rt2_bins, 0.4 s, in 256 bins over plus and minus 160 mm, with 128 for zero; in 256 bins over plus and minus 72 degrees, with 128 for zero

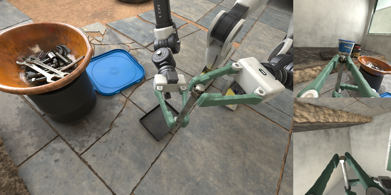R 588 -51 379, 72 69 4, -69 72 -2, 21. L 581 -45 520, 83 -55 3, -55 -84 -2, 23. Camera 792 -37 747, -47 -29 -83, -62 78 8

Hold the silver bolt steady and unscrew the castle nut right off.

0 128 128 128 128 128 128 255 128 128 128 128 128 128 255
